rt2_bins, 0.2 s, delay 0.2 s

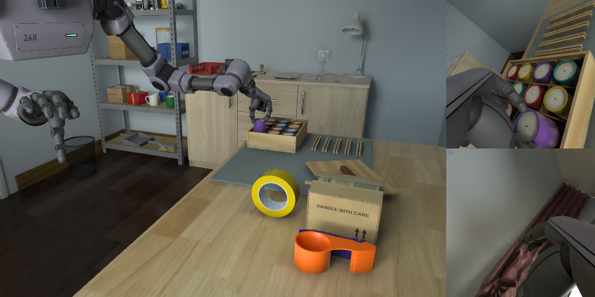R 475 -245 296, 80 -29 -53, 53 -7 84, 96, tips 15 -12 123, 26 105 124, 5 106 125, -16 106 122, -40 102 103. L 412 601 120, -13 9 -99, -42 -91 -3, 25, tips 15 -18 124, 23 -72 126, 5 -45 63, -12 -43 56, -28 -40 51. Base. Camera 1071 -591 496, -54 77 -35, 82 57 -2

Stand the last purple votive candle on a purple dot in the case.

0 128 128 128 128 128 128 0 128 128 128 128 128 128 128 128 128 128 128 128 128 128 128 128 128 119 128 128 128 228 128 128 128 128 128 128 128 128 128 128 128 128 128 128 128 128 128 128
